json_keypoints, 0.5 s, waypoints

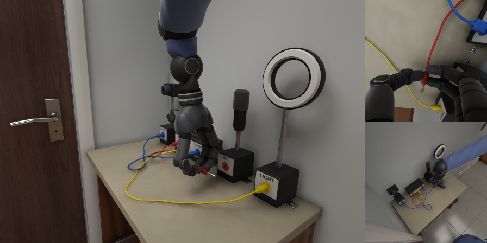R 805 -70 50, 12 -11 -99, 97 23 9, 4, tips 0 -15 158, 15 12 159, -15 12 160. Base. Camera 478 -466 304, 55 80 -23, 83 -56 2
{"arm": {"points": [790.7, -57.4, 168.5, 792.7, -73.1, 48.9, 816.4, -67.6, 51.1], "thumb": [0.0, -15.0, 158.0], "index": [15.2, 11.8, 159.3], "middle": [-15.2, 11.9, 159.9]}, "base": [0.0, 0.0, 0.000]}

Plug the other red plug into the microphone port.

{"arm": {"points": [769.4, -68.2, 173.9, 791.9, -77.0, 55.9, 808.2, -66.1, 59.9], "thumb": [0.0, -6.0, 152.8], "index": [15.2, 5.4, 155.7], "middle": [-15.2, 2.4, 155.0]}, "base": [0.1, 0.1, 0.000]}
